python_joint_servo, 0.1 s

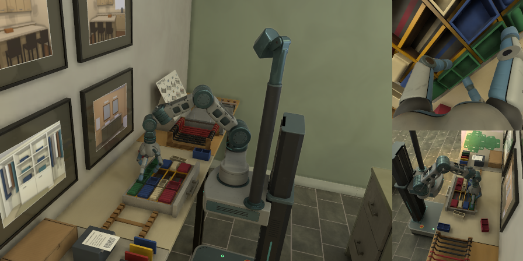R joints 82 -101 39 89 0 52 17, 499 -25 847, 0 0 -100, 100 2 0, 39, tips 0 -29 157, 115 0 145, 0 29 157, -115 0 145. Torso joints 564. Base. Camera -83 1344 1749, 22 -88 -41, -96 -28 7
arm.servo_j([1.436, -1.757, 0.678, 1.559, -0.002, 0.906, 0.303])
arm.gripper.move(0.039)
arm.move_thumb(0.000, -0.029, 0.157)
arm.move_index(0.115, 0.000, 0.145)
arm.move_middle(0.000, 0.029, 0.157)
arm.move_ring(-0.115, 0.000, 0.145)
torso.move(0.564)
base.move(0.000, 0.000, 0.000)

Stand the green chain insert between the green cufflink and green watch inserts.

arm.servo_j([1.438, -1.756, 0.678, 1.559, -0.009, 0.904, 0.304])
arm.gripper.move(0.038)
arm.move_thumb(0.000, -0.028, 0.157)
arm.move_middle(0.000, 0.030, 0.157)
arm.move_ring(-0.116, 0.000, 0.145)
